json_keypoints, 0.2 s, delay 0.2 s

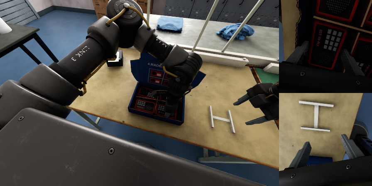R 390 -331 171, 0 1 -100, -94 -34 -1, 72. L 382 -56 36, -10 0 -99, 99 2 -10, 76. Base. Head 17 56. Camera 118 20 547, 54 16 -83, 29 -96 0
{"right": {"points": [389.6, -331.9, 291.4, 433.2, -315.4, 171.7, 347.0, -346.5, 171.1]}, "left": {"points": [394.9, -56.4, 155.6, 429.9, -55.2, 31.3, 334.9, -56.7, 41.3]}, "base": [0.0, 0.0, 0.000], "head": [0.291, 0.978]}

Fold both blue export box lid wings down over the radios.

{"right": {"points": [389.7, -332.1, 291.3, 433.3, -315.6, 171.6, 347.1, -346.7, 171.0]}, "left": {"points": [396.2, -56.5, 165.3, 429.3, -55.3, 41.2, 337.8, -56.8, 50.9]}, "base": [-0.1, 0.0, 0.000]}
